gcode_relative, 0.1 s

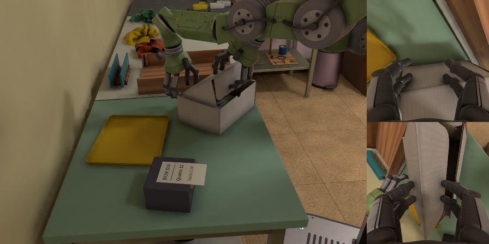R 456 -28 157, 51 -13 -85, -82 20 -53, 53, tips 18 -34 146, 18 35 146, -18 35 146, -18 -34 147. L 612 -22 84, -8 -17 -98, -28 -94 19, 67, tips 18 42 147, 18 -41 147, -18 -42 147, -18 42 147. Base. Camera 151 911 615, 38 -75 -54, -91 -42 -5

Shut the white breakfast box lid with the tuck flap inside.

T1 G91 G1 X-4.6 Y0.8 Z-5.4 A0.3 B1.1 C-0.1 S52.9
T2 G91 G1 X0.0 Y0.0 Z0.0 A0.0 B0.0 C0.0 S68.0
